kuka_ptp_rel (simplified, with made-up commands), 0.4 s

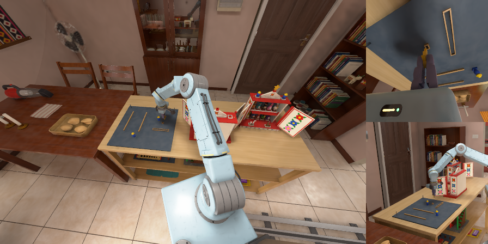R joints 7 59 29 80 -48 58 -40, 663 91 101, 0 0 -100, -82 57 0, 5. Torso joints 585. Base. Head -19 49. Camera 14 159 770, 62 -21 -76, -32 -95 0

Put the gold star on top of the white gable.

PTP_REL {A1 2.91, A2 -4.94, A3 0.70, A4 5.21, A5 1.27, A6 -0.74, A7 9.09}
GRIP(0.0)
